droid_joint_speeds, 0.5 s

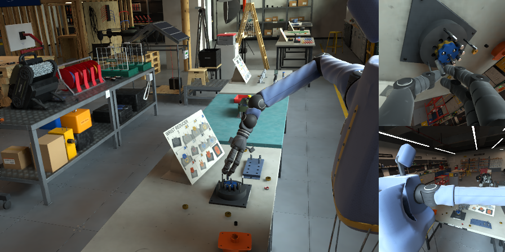R joints 99 80 -121 125 -33 3 18, 614 -323 111, 30 56 -77, -44 80 41, 1, tips 0 -13 176, 15 13 179, -15 7 177. Torso joints 773. Base. Camera 281 1134 871, 31 -89 -33, -95 -31 -5

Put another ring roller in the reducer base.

[-0.01, -0.01, 0.00, -0.02, 0.00, 0.02, 0.00, 1.00, 0.000, 0.000, 0.000, 0.000, 0.000, 0.000, 0.000, 0.000, 0.000, 0.000, 0.000, 0.000, 0.002]
